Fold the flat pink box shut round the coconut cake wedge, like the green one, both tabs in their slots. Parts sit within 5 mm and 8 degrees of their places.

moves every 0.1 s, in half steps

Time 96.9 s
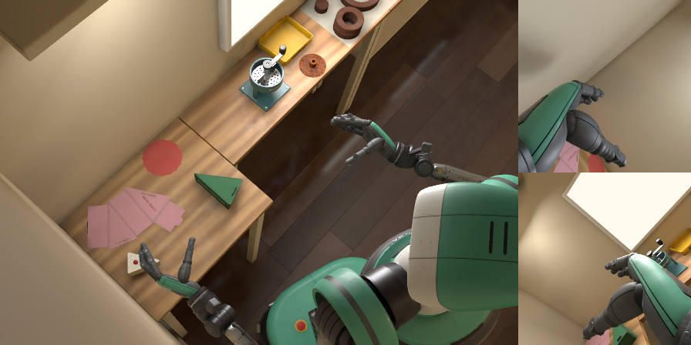C569 R569824401403496475476491597096t515488623i521606624m504606625r487607622l472604602e699828359 L459834334485497599599508515096t515512623i521394624m504394625r487393622l472396602e554836237

hold
Lm500502500
Li498500500m500519499r500511501l500502501
Li496500500m500544485r500542494l502524507
Li495500500m502555462r502563467l506554496
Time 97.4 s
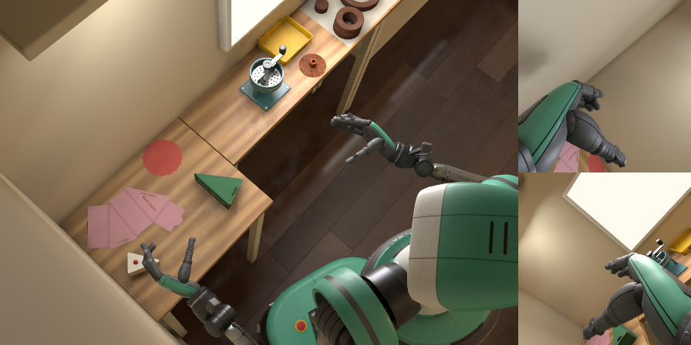C569 R569824401403496475476491597096t515488623i521606624m504606625r487607622l472604602e699828359 L459834334485497599599508515086t515512623i518395624m504428617r487423620l473411608e554836237

Lm502541456r503551448l507561468
Li498500500m502518469l505539455
Ll501511465
Lm500501494l500499484
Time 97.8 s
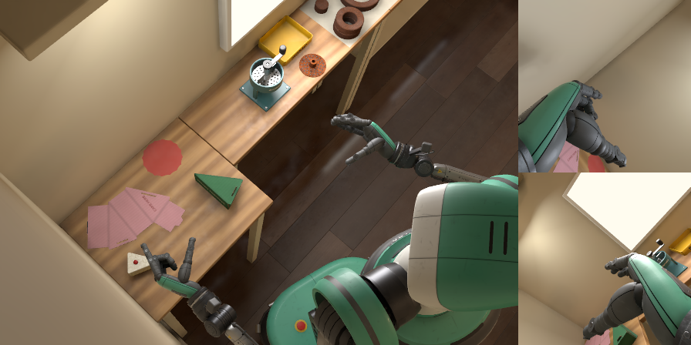C569 R569824401403496475476491597096t515488623i521606624m504606625r487607622l472604602e699828359 L459834334485497599599508515071t515512623i516395624m506457578r490461571l478462564e554836237

Lm500500495r500499495l500499494
Rm500498500
Ri498500500m500481499r500489501l500498501
Ri496500500m500456485r500458494l502476507
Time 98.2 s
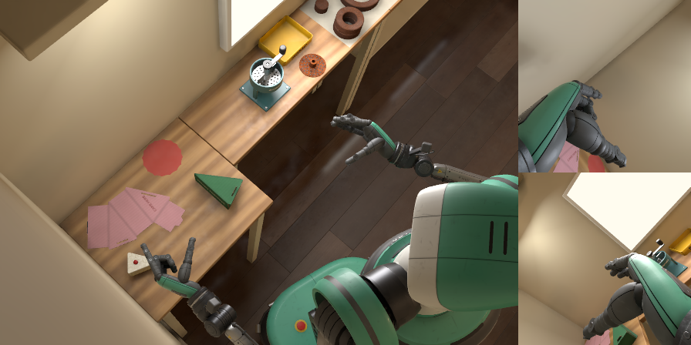C569 R569824401403496475476491597096t515488623i520606624m504594625r487599622l472602603e699828359 L459834334485497599599508515072t515512623i515395624m506457574r490460566l478461560e554836237

Ri495500500m502445462r502437467l506446496
Rm502459456r503449447l507439468
Ri498500500m502482469r502477457l505461455
Rl501489465
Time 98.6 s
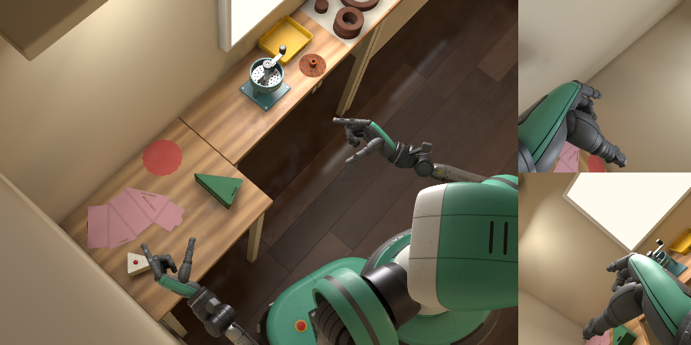C569 R569824401403496475476491597071t515488623i516605624m506544580r490540572l479537570e699828359 L459834334485497599599508515071t515512623i515395624m506457574r490460566l478461560e554836237

Rm500499494r500500496l500501484
Rm500500495r500500498
Rr500501495l501500497 B503498500
Rr500501496 B512494502
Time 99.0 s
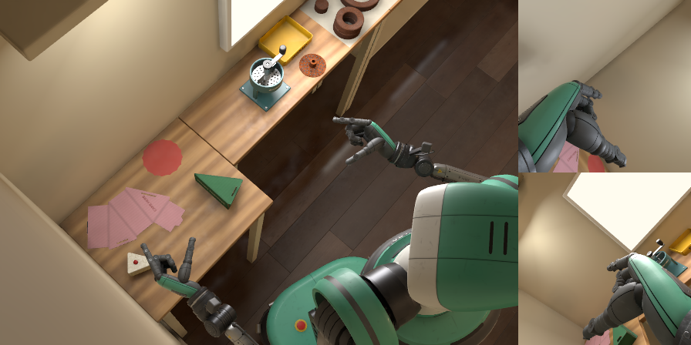C569 R569824402403496475476490596072t515488623i515605624m506543574r490540567l479539561e699828360 L459834334485496599599507515071t515512623i515395624m506457574r490460566l478461560e554836237

Rr500500498 B523488504
Rr500500499 B532484505
B538481505
B540480506
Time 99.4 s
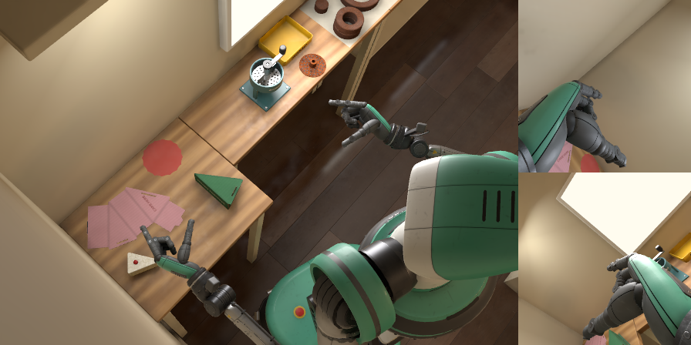C569 R566824417404496474474491596072t515488623i515605624m506543574r490540566l479539560e697828374 L457834348484497599598508517071t515512623i515395624m506457574r490460566l478461560e554836250

B536481506
B528485504
R501496490 B518491502
hold
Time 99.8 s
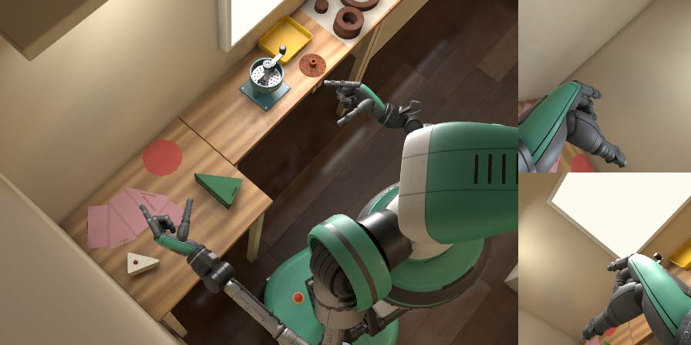C569 R564824430404496473473491596072t515488623i515605624m506543574r490540566l479539560e695828389 L456834359482497598598508518071t515512623i515395624m506457574r490460566l478461560e554836263

hold
hold
hold
hold
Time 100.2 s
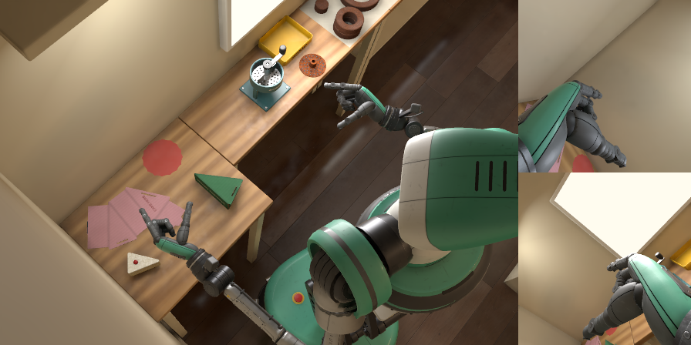C569 R564824427404496473473490596072t515488623i515605624m506543574r490540566l479539560e695828389 L456834357482496598598507518071t515512623i515395624m506457574r490460566l478461560e554836263

hold
hold
hold
hold
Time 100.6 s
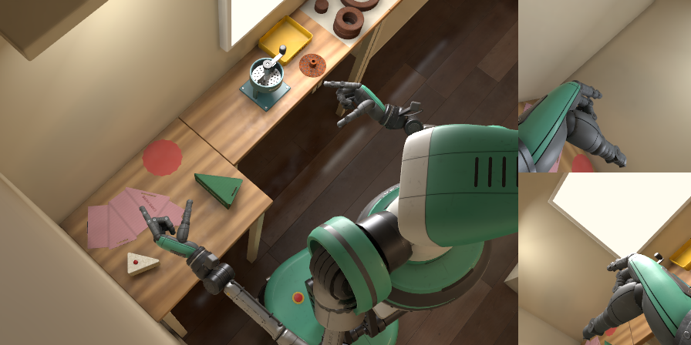C569 R564824428404496473473491596072t515488623i515605624m506543574r490540566l479539560e695828389 L456834358482497598598508518071t515512623i515395624m506457574r490460566l478461560e554836263

R500500497 L500502497
R500512500e499516496 L500512500e499510499
R500530503e497536492 L500528503e497526497
R500548503e499548496 L500546503e496540496
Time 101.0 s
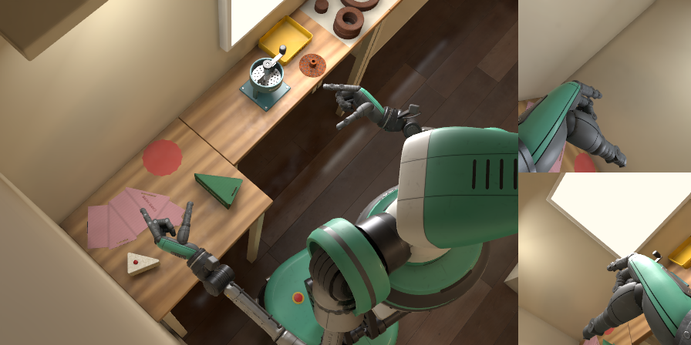C569 R564828428404496473473491596072t515488623i515605624m506543574r490540566l479539560e695831389 L456838358482497598598507518071t515512623i515395624m506457574r490460566l478461560e554838263

R501556501e503542508 L500556500e497544497
R500554500e503538511 L500554500e497542497
R501546501e500542503 L500546500e497538497
R500540500e499548493 L500538500e497536497
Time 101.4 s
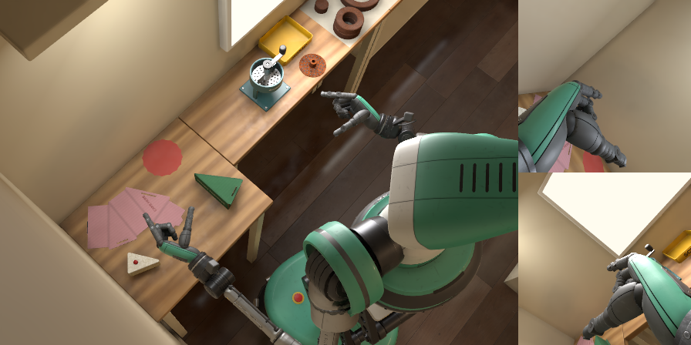C569 R564839428404496473473491596072t515488623i515605624m506543574r490540566l479539560e695839390 L456849358483497598598507518071t515512623i515395624m506457574r490460566l478461560e553847263

R500538500e499550490 L499538499e497536497
R500532500e494556480 L499532499e497536497
Re492554472 L500518500e499528496
R501504499 Le499512496
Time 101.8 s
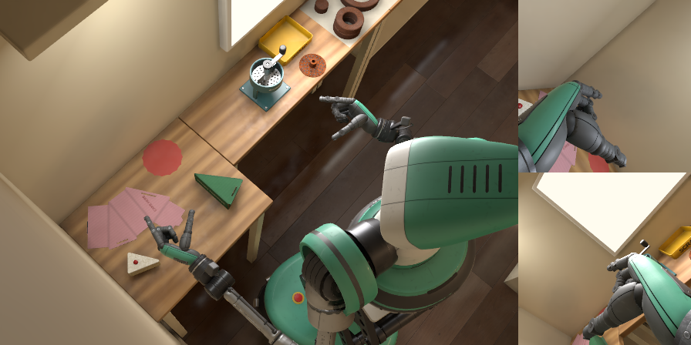C569 R564845428404496473473491596072t515488623i515605624m506543574r490540566l479539560e694851386 L456855358483497598598507518071t515512623i515395624m506457574r490460566l478461560e553854262

L500496500
hold
hold
L500502500
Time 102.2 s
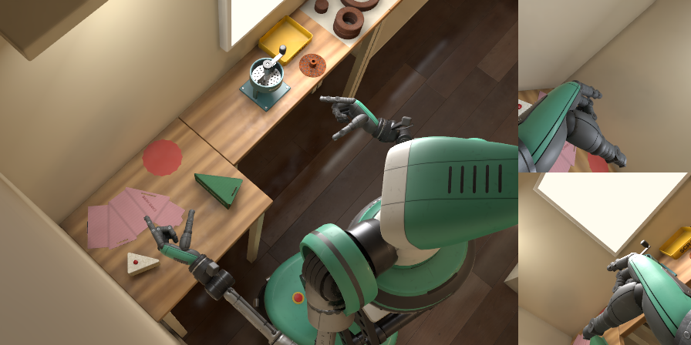C569 R564844428404496473473491596072t515488623i515605624m506543574r490540566l479539560e694851386 L456854358483497598598507518071t515512623i515395624m506457574r490460566l478461560e553854262

R499500501499500501500
R500494503494500503500
R501486507486500508500
R503478511477500514500
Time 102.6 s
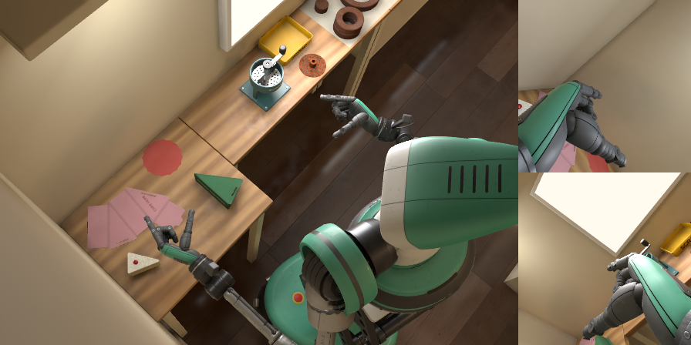C569 R564842429404490473473496596072t515488623i515605624m506543574r490540566l479539560e694851385 L456854358483497598598507518071t515512623i515395624m506457574r490460566l478461560e553854262

R503470517467500521500
R504460524458500528500
R507454530449500534500e494500517
R510450535441498540500e496496521
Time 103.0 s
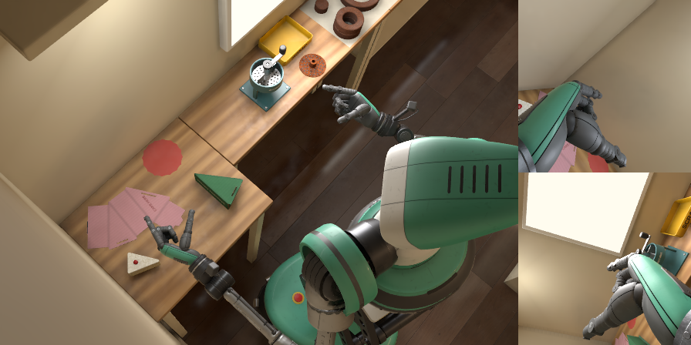C569 R566833434409463481472521594072t515488623i515605624m506543574r490540566l479539560e693852387 L456854358483497598598507518071t515512623i515395624m506457574r490460566l478461560e553854262

R513450541434496544500e494496523
R516452549425496550500e492498520
R518456555418494554500e492498523
R520464559412494557500e490498524
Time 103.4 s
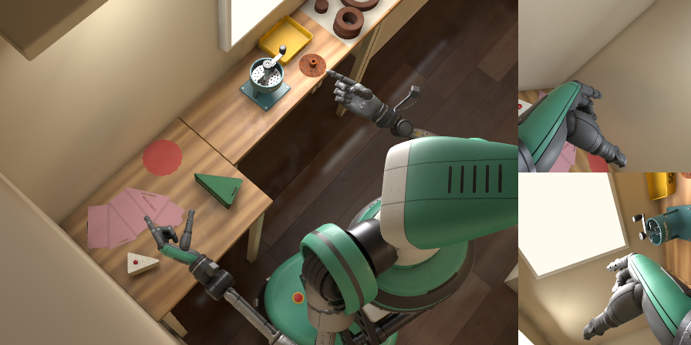C569 R570822446430429508454554571072t515488623i515606624m506543574r490540566l479539560e691851392 L456854358483497598598507518071t515512623i515395624m506457574r490460566l478461560e553854262

R521474564405492558500e492498525
R520486562400492561500e490496527
R517498559397492564500e490494527
R511512554393492565500e489492528
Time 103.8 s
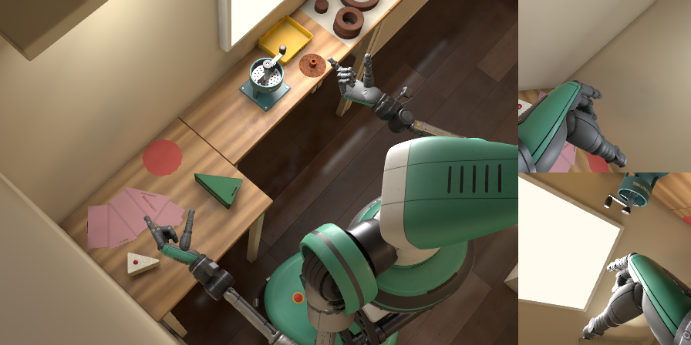C569 R575819461461429559425561523072t515488623i515606624m506543574r490540566l479539560e689850398 L456854358483497598598507518071t515512623i515395624m506457574r490460566l478461560e553854262

R504524544390490565500e489492528
R497536531388492564500e492490528
R492542517387494559500e492488528
R490548504387498557500e490490527
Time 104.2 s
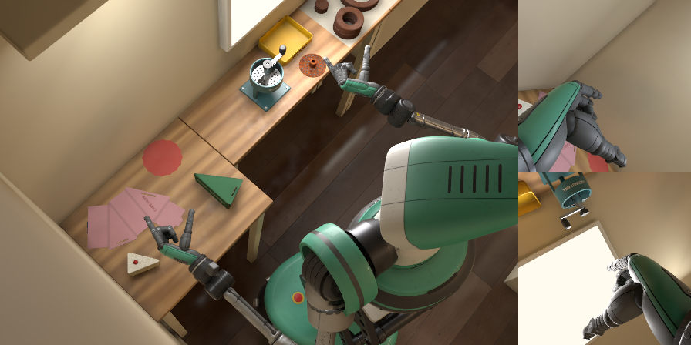C569 R575829468478481596404523483072t515488623i515606624m506543574r490540566l479539560e687848403 L456854358482497598598507518071t515512623i515395624m506457574r490460566l478461560e553854262

R496556499388508555500e489498520
R506558500393520554500e484506510
R508552497398528551500e483510506
R507546490404532548500e482510504
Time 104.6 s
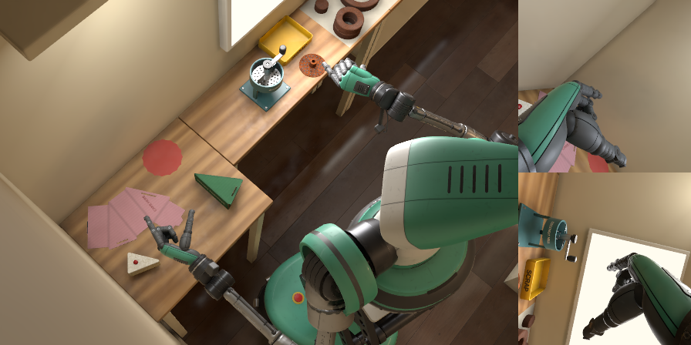C569 R576843467487547587403476498072t515488623i515606624m506543574r490540566l479539560e684849406 L456854358483497598598507518071t515512623i515395624m506457574r490460566l478461560e553854262

R504540482409532545500e482512504
R503534477415532542500e483510503
R501530473422532538500e483510503
R499522470429532531500e484508504
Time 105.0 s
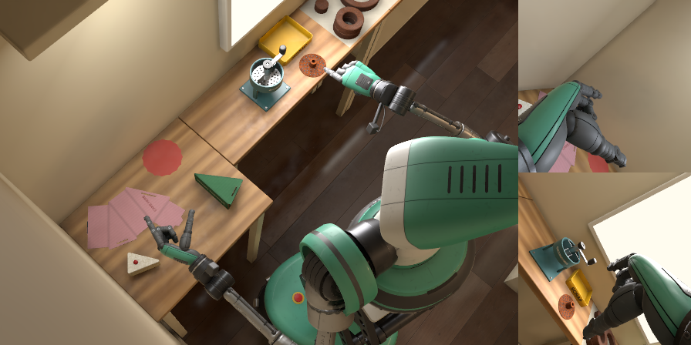C569 R577851461484585551417460539072t515488623i515606624m506543574r490540566l479539560e681851406 L456854358483497598598507518071t515512623i515395624m506457574r490460566l478461560e553854262

R497518469436530527500e484508504
R497512472443526523500e486506503
R499510476452522520500e489506500
R497506480460520514500e490504504
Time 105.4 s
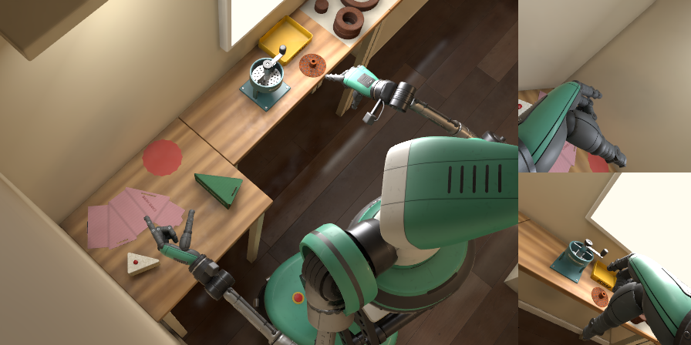C569 R576854454476595519433469567072t515488623i515606624m506543574r490540566l479539560e678853407 L456854358483497598598507518071t515512623i515395624m506457574r490460566l478461560e553854262

R499504484469518511500e490504504
R500498492477514508500e492502503
R501498496486510506500
hold
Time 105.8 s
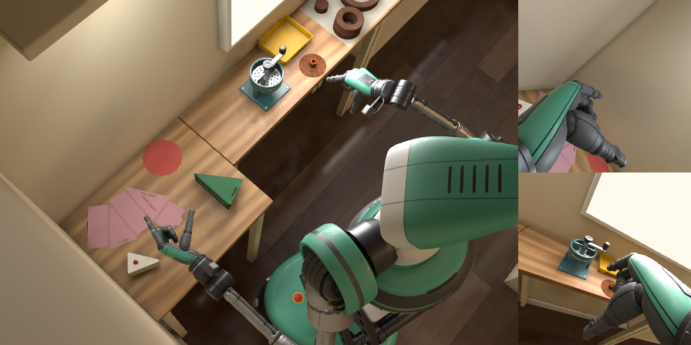C569 R576854452472596508441476577072t515488623i515606624m506543574r490540566l479539560e676853407 L456854358483497598598507518071t515512623i515395624m506457574r490460566l478461560e553854262

hold
R500500500500500500500
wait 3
L499502501496500501500
L494506506487500504500
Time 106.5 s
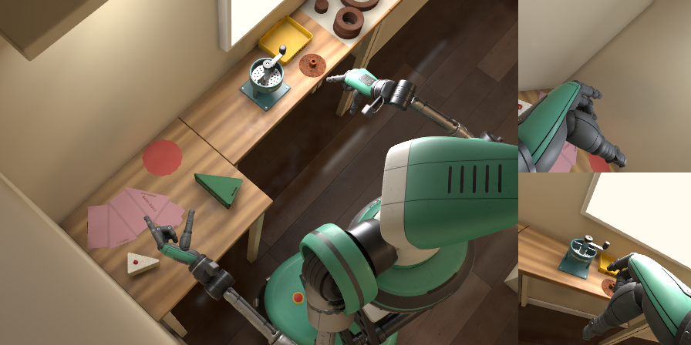C569 R576854452472596507441477577072t515488623i515606624m506543574r490540566l479539560e676853407 L456855358483499598598509518071t515512623i515395624m506457574r490460566l478461560e553854262

L489512508479498507500
L484518510470498510500
L482524513462500513500
L479528513455502517500e477510511
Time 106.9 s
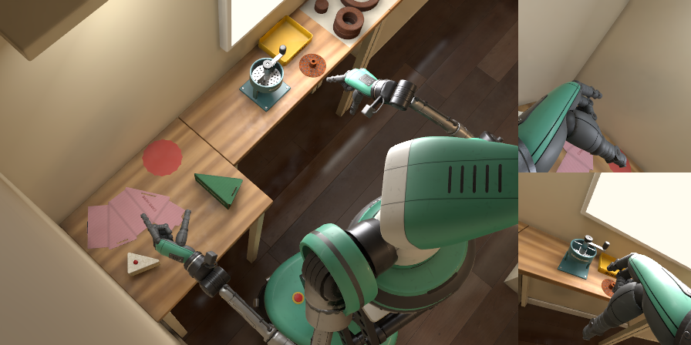C569 R576854452472596508441476577072t515488623i515606624m506543574r490540566l479539560e676853407 L453859361481519596597520515071t515512623i515395624m506457574r490460566l478461560e550855263

L476532513446504520500e477512517
L476536513439508521500e475514520
R500498500 L475534508434512524500e469510520
L477536503429516525500e469512520
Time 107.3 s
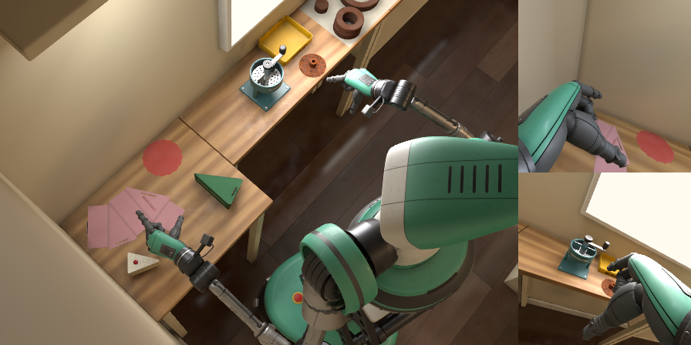C569 R576854452472596508441477577072t515488623i515606624m506543574r490540566l479539560e676853407 L447868362481556581592538495071t515512623i515395624m506457574r490460566l478461560e544858267

L477534497426520525500e467510521
L482532493425524527500e465510524
L484526487426530525500e463508523
L486522480426536525500e463506523
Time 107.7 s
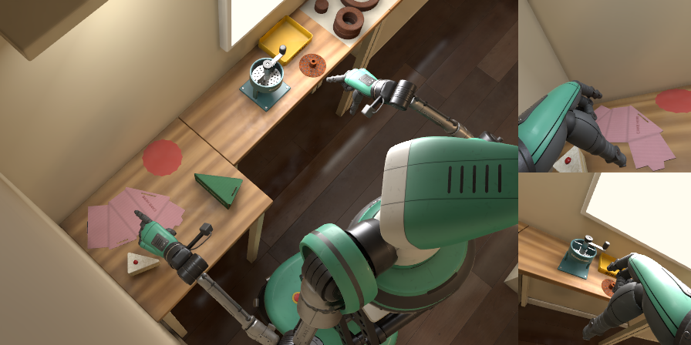C569 R575854452472596507441477577072t515488623i515606624m506543574r490540566l479539560e676854407 L444876359480586546580542457071t515512623i515394624m506457574r490460566l478461560e537859271

L489516477429542523500e462504524
L492510475434544521500e465502524
L494504472438546520500e466502523
L496498470445546518500e469500520
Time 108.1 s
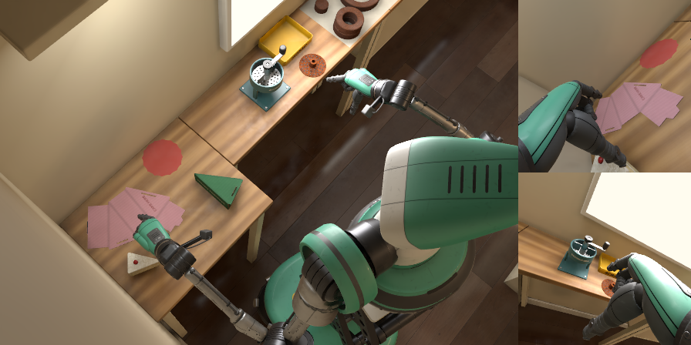C569 R575854452472596508441476577072t515488623i515606624m506543574r490540566l479539560e676853407 L442878352475596510555523420071t515512623i515394624m506457574r490460566l478461560e530860276

L497494472451546516500e469500517
L497490475456544513500e472498517
L499490479463540508500e475498517
L500488480470534507500e479496513
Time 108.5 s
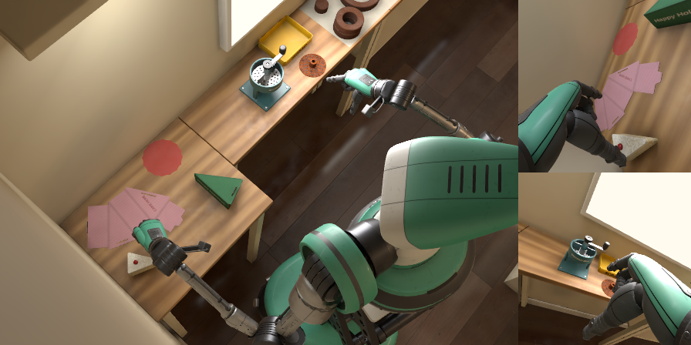C569 R575854452472596508441476577072t515488623i515606624m506543574r490540566l479539560e676853407 L441876346467594491527501404071t515512623i515394624m506457574r490460566l478461560e524860279

L500492483477528506500e484498510
L500492489483522506500e487498507
L500494492489516503500e492498506
hold
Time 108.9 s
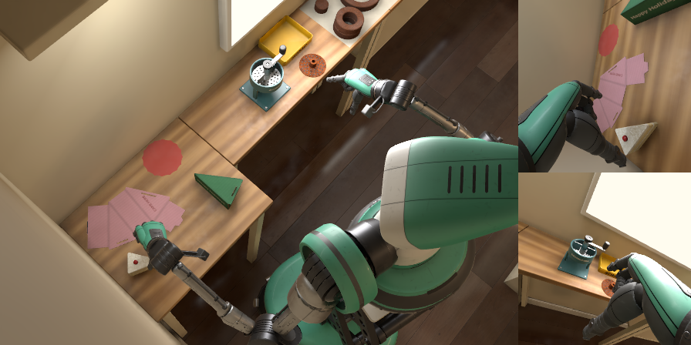C569 R575854452472596508441476577072t515488623i515606624m506543574r490540566l479539560e676854407 L441875344462592486513491401071t515512623i515394624m506457574r490460566l478461560e521859281

hold
hold
L489510492500500500500t500495501i500505501
L476520482t500489501i500510501
L470528476500502500500t500488501i500512501
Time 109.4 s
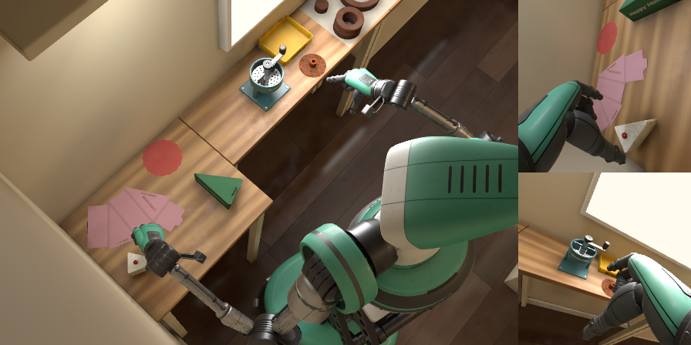C569 R576854452472596507441477577072t515488623i515606624m506543574r490540566l479539560e676853407 L439877342462592486513490401063t515507624i516400625m506457574r490460566l478461560e521859281

L470528476t500487500i500513500
L473530476500502500500t500488500i500513500
L476528479t500496500i500504500l500500499
L482526484t500486500i500514500m500500498r500500498l500499498
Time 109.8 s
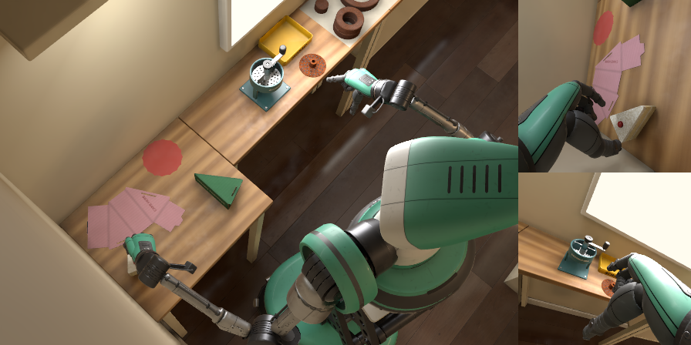C569 R575854452472596508441477577072t515488623i515606624m506543574r490540566l479539560e676853407 L433883337462592487511490401042t515493624i516415625m506457574r490460566l478461560e520858280

L489524492t500495500i500503500m500500501r500500499l501500500
L496524496t500490500i500510500m500500499r500500499l501500499
L500524500t500502500i500497500m500500501r500500501l500500501
L500516500
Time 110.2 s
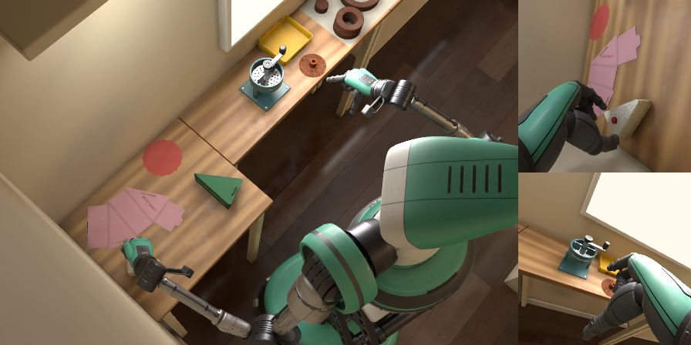C569 R575854452472596508441477577072t515488623i515606624m506543574r490540566l479539560e676853407 L431888336462592487511490401029t515485625i515423625m506457573r490460565l479461559e521859280

hold
hold
hold
L501514501
L503530500
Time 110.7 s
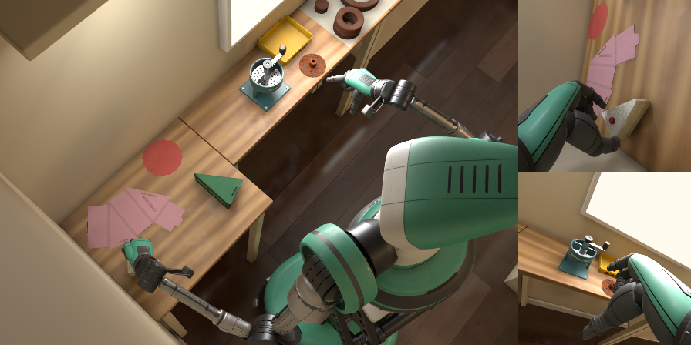C569 R575854452472596508441476577072t515488623i515606624m506543574r490540566l479539560e676853407 L431890336462592487511491401035t515488625i515419625m506457574r490460566l478461560e522859281

L503538500
L501536499500498500500
L500522500
hold
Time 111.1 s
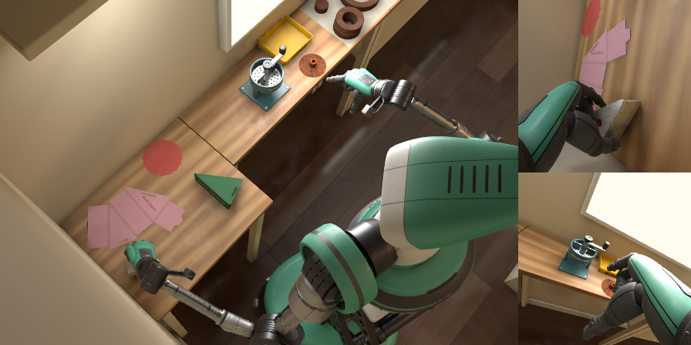C569 R575854452472596508441477577072t515488623i515606624m506543574r490540566l479539560e676853407 L432897336462592487512490401035t515488625i515419625m506457574r490460566l478461560e523860281

hold
L501500501t500497500i500503500
Lt500491500i500508500
L500500500t500488500i500512500
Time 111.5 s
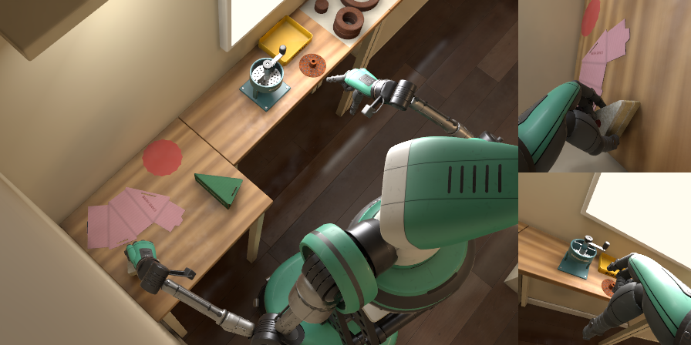C569 R575854452472596508441477577072t515488623i515606624m506543574r490540566l479539560e676853407 L432897336462592487512491401028t515483625i515424625m506457574r490460566l478461560e524860281

Lt500489500i500512500
Lt500489500i500498500
Lt500498499i500503499l501500499
Lt501495498i501508498m500500497r500500497l501500497
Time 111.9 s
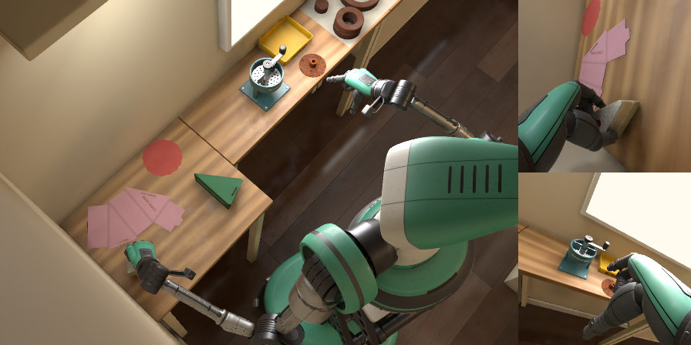C569 R575854452472596508441476577072t515488623i515606624m506543574r490540566l479539560e676853407 L432897336462592487512491401022t515478625i515425626m506457574r490460566l479461559e523860281

Lt501498498i501511498
Lt500494499i500510499m500500497r500500497
Lt500492499m500500497r500500497l500500498
Li501507499m500500497r500500497l500500498
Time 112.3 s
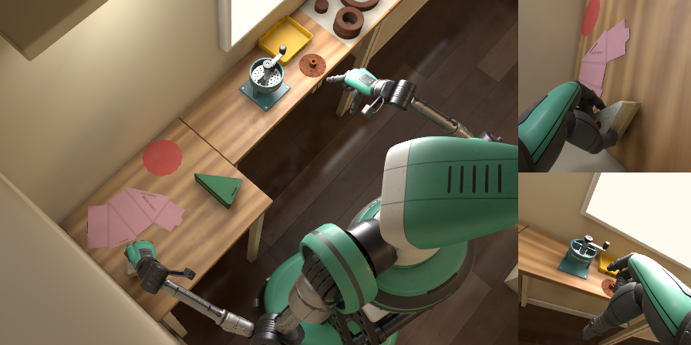C569 R575854452472596508441477577072t515488623i515606624m506543574r490540566l479539560e676853407 L432897336462592487512491401021t515479624i515429626m506457570r490460562l479461556e523860281

Li501507499m500500497r500500497l500500498
Lm500500497r500500497l500499498
L501496501
L503478508500498500500m500499498r500499498l500499498
